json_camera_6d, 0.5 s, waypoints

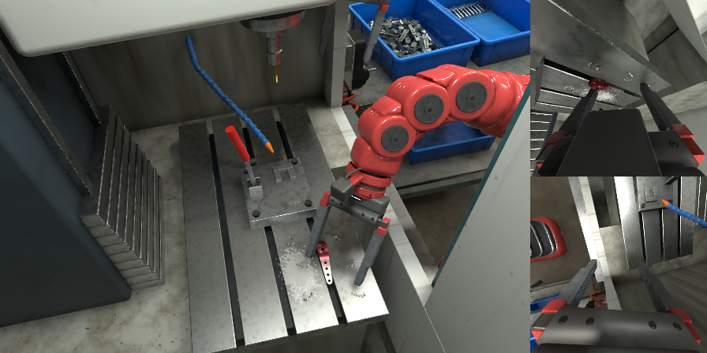R 159 -249 799, -13 79 61, -99 -14 -2, 80. L 116 144 666, -25 90 35, 81 40 -44, 80. Camera 619, -9 -66 -75
{"right": {"position": [0.159, -0.249, 0.799], "rotation": [-0.070, 0.602, -0.795, -0.989, -0.143, -0.021], "gripper": 0.080}, "left": {"position": [0.116, 0.144, 0.666], "rotation": [0.537, -0.170, 0.826, 0.805, 0.395, -0.442], "gripper": 0.080}}

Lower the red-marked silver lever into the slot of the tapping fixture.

{"right": {"position": [0.160, -0.249, 0.799], "rotation": [-0.070, 0.603, -0.795, -0.989, -0.144, -0.022], "gripper": 0.080}, "left": {"position": [0.138, 0.133, 0.672], "rotation": [0.568, -0.299, 0.767, 0.805, 0.395, -0.443], "gripper": 0.058}}
